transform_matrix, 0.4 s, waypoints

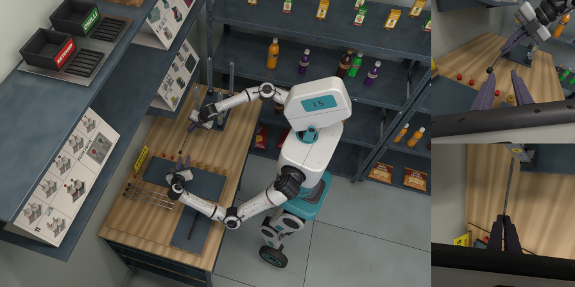R 687 53 116, 49 11 -86, -84 -19 -50, 5. L 595 246 154, 38 -85 -37, -78 -50 37, 36. Base. Camera -24 976 1727, 28 -47 -83, -87 -50 -1
right matrix: 0.219 -0.843 0.491 0.687 -0.976 -0.190 0.108 0.053 0.003 -0.503 -0.864 0.116; gripper: 0.005
left matrix: 0.496 -0.783 0.376 0.595 -0.150 -0.503 -0.851 0.246 0.855 0.366 -0.367 0.154; gripper: 0.036
base: 0.000 0.000 0.000

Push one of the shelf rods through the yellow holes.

right matrix: 0.219 -0.843 0.491 0.687 -0.976 -0.190 0.109 0.053 0.001 -0.503 -0.864 0.116; gripper: 0.000
left matrix: 0.084 -0.925 0.371 0.604 -0.278 -0.380 -0.883 0.246 0.957 -0.029 -0.288 0.144
